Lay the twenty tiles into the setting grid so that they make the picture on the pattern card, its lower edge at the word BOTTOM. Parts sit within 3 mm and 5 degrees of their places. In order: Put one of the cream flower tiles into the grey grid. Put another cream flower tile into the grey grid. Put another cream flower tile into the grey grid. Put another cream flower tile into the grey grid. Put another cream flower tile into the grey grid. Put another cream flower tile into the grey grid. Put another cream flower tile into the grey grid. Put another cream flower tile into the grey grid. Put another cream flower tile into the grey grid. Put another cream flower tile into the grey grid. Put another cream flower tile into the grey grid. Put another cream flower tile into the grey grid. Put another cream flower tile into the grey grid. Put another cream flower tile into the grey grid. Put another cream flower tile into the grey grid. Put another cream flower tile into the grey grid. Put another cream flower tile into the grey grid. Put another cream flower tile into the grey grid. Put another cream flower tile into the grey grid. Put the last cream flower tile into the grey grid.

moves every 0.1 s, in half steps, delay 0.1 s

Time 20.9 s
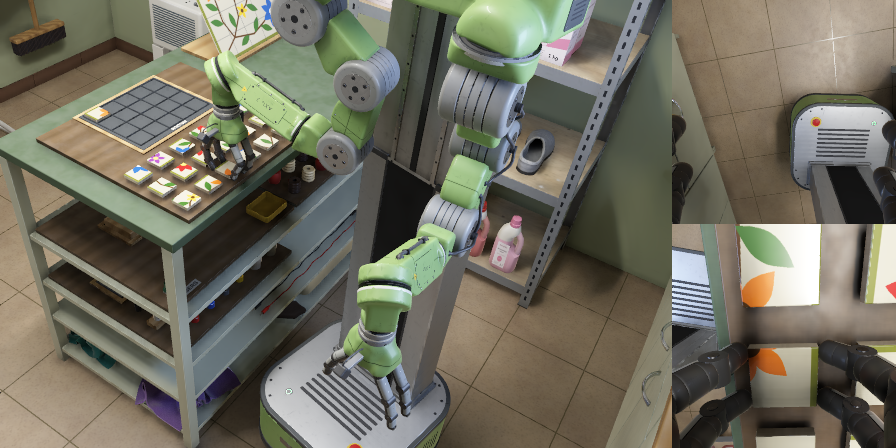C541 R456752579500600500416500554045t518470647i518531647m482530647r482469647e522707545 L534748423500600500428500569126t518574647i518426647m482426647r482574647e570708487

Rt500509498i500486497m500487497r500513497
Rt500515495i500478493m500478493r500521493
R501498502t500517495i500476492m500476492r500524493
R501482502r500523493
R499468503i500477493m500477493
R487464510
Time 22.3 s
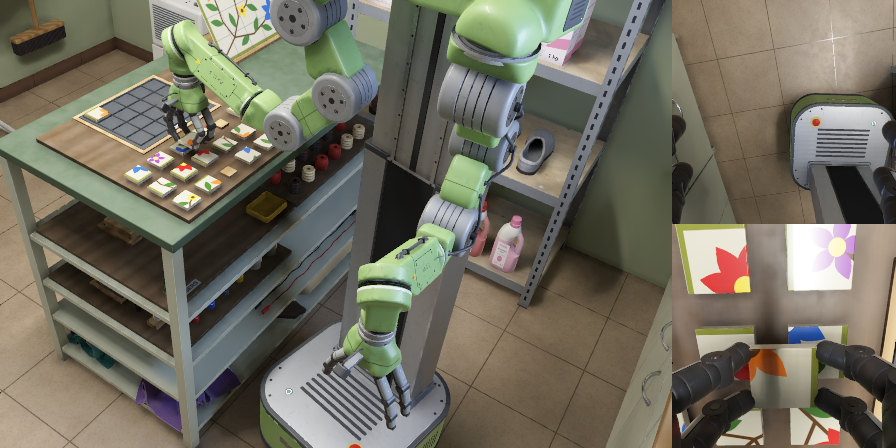C541 R429745599502600499416502554041t518471646i518529646m482529646r482471646e491705561 L533748423500600500428500569126t518574647i518426647m482426647r482574647e570708487

R402496573
R402498573
R402498573
R402496573
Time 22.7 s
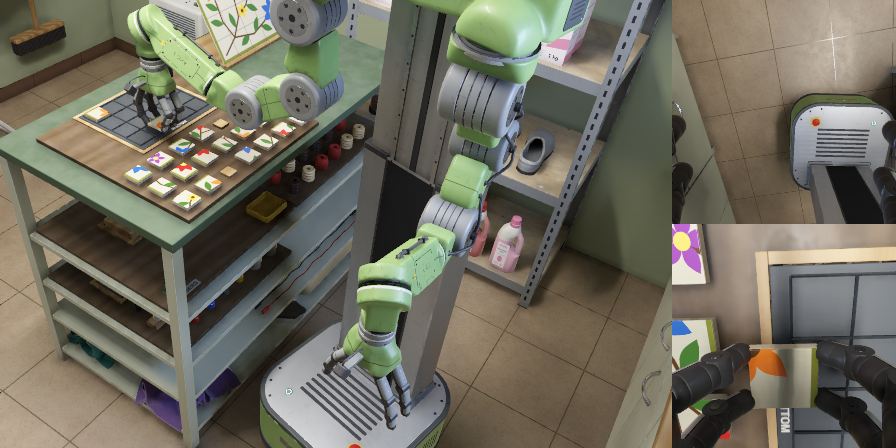C541 R407745614502600499416502554041t518471646i518529646m482529646r482471646e469702575 L533748423500600500428500569126t518574647i518426647m482426647r482574647e570708487

R402496573
R407496570
R414498563
R437504547
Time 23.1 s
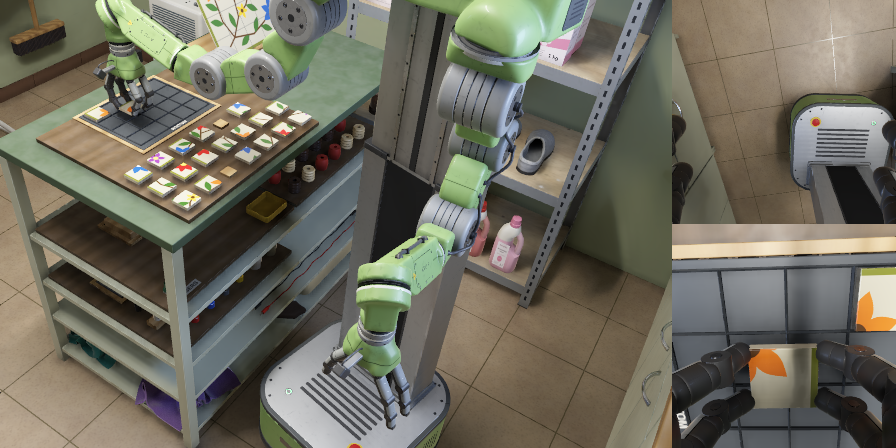C541 R386745630502600499416503554041t518471646i518529646m482529646r482471646e449692589 L533748423500600500428500569126t518574647i518426647m482426647r482574647e570708487

R460512531
R480510514
R495502503
hold
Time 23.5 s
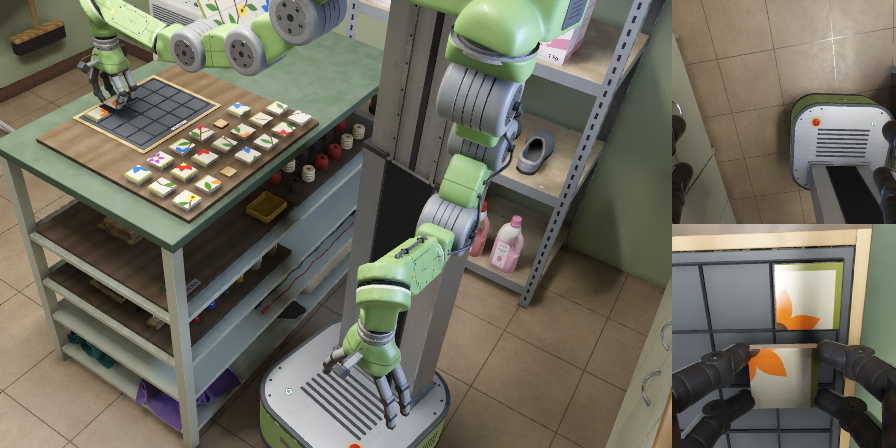C541 R376747637502600499416502554041t518471646i518529646m482529646r482471646e439682595 L533748423500600500428500569126t518574647i518426647m482426647r482574647e570708487

hold
hold
hold
hold
R504496500
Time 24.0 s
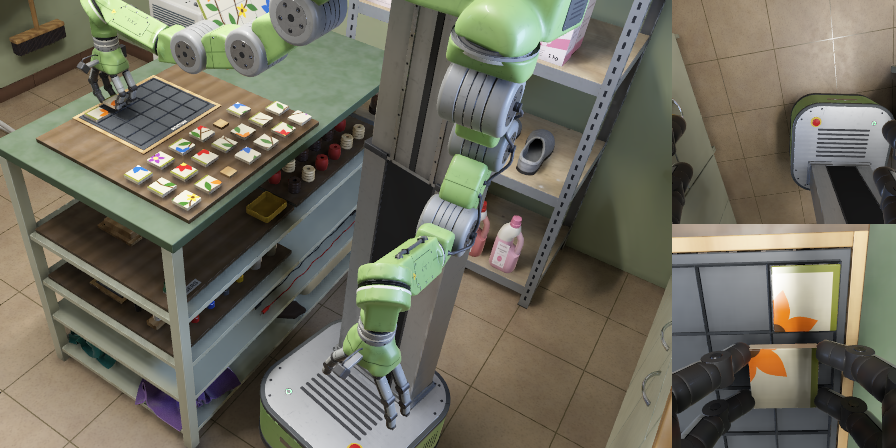C541 R376747637501600500416501554041t518471646i518529646m482529646r482471646e440683595 L533748423500600500428500569126t518574647i518426647m482426647r482574647e570708487

hold
hold
hold
R503514501
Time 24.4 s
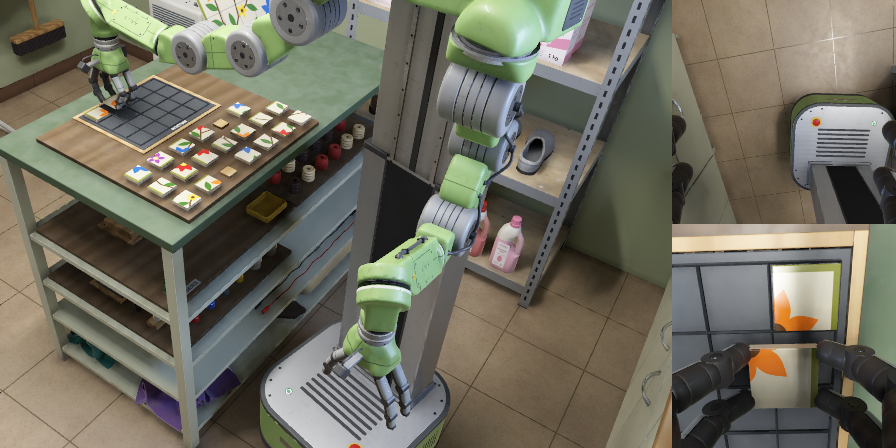C541 R376747637500600500416500554041t518471646i518529646m482529646r482471646e440683595 L533748423500600500428500569126t518574647i518426647m482426647r482574647e570708487

R503526501
R502520499
R502506499499500503500t500512496i500482495m500482495r500517495
R504498500502500503500t500504499i500494499m500494499r500506499
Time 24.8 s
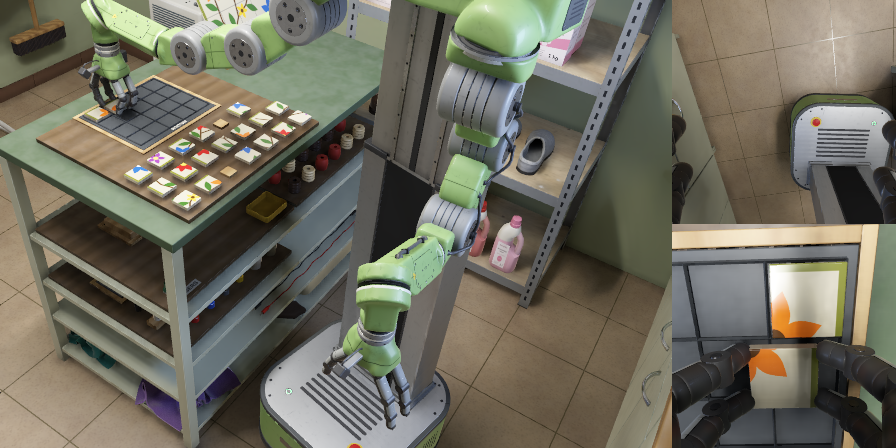C541 R375751637500600500416500554041t518471646i518529646m482529646r482471646e440683595 L533748423500600500428500569126t518574647i518426647m482426647r482574647e570708487

R504494500504500507500t500499500i500501500m500501500r500499500
R503490498507500512500t500499500i500501500m500501500r500499500
R503492501509500515500t500498500i500502500m500502500r500499500
R496494505508500514500t500498500i500502500m500502500r500498500
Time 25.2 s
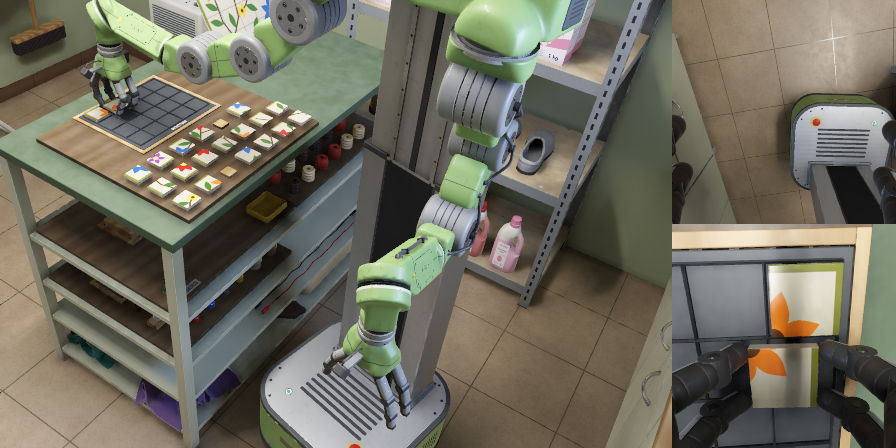C541 R376750637494600504416493554045t518469646i518531646m482531646r482469646e443688593 L533748423500600500428500569126t518574647i518426647m482426647r482574647e570708487

R489494509505500509500t500498500i500503500m500502500r500498500
R486496511503500505500i500502500m500502500r500498500
R486498511t500499500
R491498505t500499500r500499500
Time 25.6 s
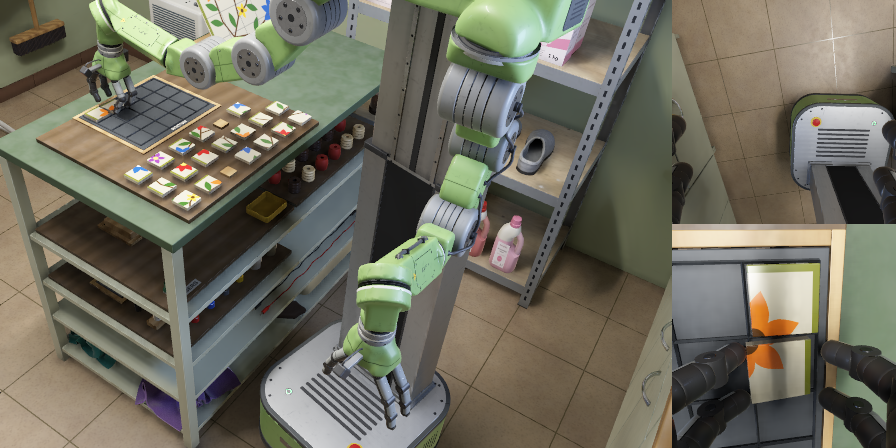C541 R373749639488599507417486554050t518467646i518533646m482533646r482467646e445691592 L533748423500600500428500569126t518574647i518426647m482426647r482574647e570708487

R498496501i500501500m500501500
hold
hold
hold
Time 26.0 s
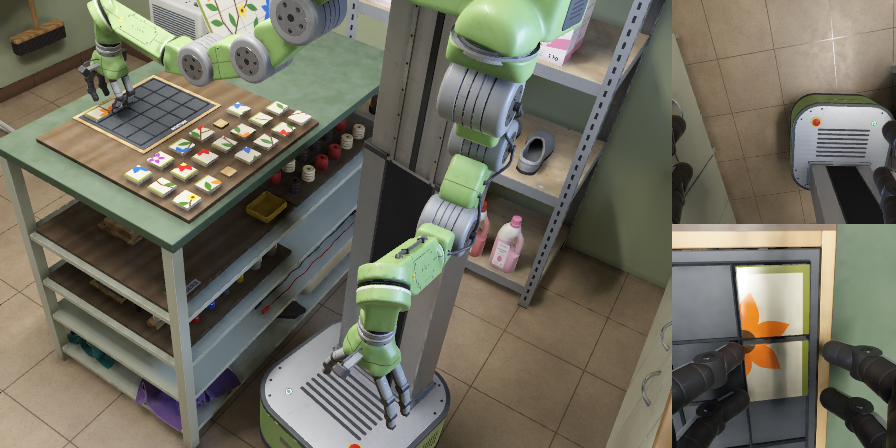C541 R372749640488599507417486554051t518466646i518534646m482533646r482467646e444689593 L533748423500600500428500569126t518574647i518426647m482426647r482574647e570708487

R515478493492500486500
R527462484486500476500
R528468476487500482500
R530488465
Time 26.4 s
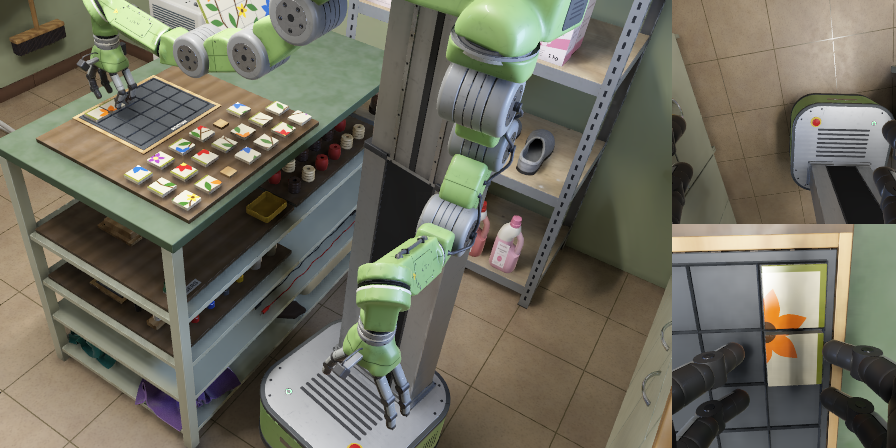C541 R375745638498600501416498554051t518466646i518534646m482534646r482467646e441685594 L533748423500600500428500569126t518574647i518426647m482426647r482574647e570708487

R542496446
R556498427
R567498413
R569498409
